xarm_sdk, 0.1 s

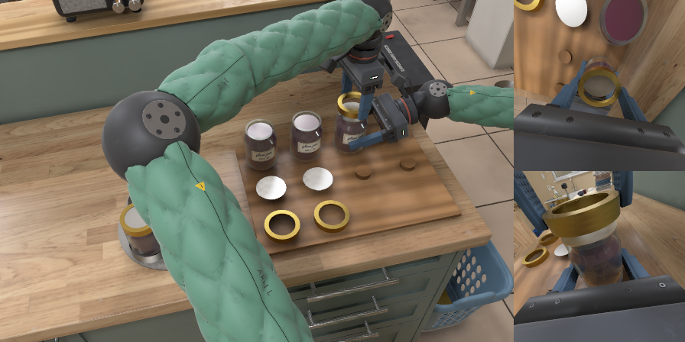R 815 52 47, -2 97 -26, 100 3 0, 72. L 816 48 134, 0 0 -100, 99 13 0, 71. Camera 81 365 811, 65 -9 -75, -18 -98 -5
right.set_servo_cartesian([815.0, 51.7, 47.2, -179.8, -75.0, 91.3])
right.set_gripper_position(553)
left.set_servo_cartesian([816.3, 47.5, 134.2, -179.8, -0.2, 97.7])
left.set_gripper_position(545)

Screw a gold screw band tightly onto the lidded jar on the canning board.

right.set_servo_cartesian([815.3, 51.3, 46.6, -179.6, -75.0, 91.0])
right.set_gripper_position(483)
left.set_servo_cartesian([816.3, 47.3, 131.8, -179.8, -0.2, 97.7])
left.set_gripper_position(485)
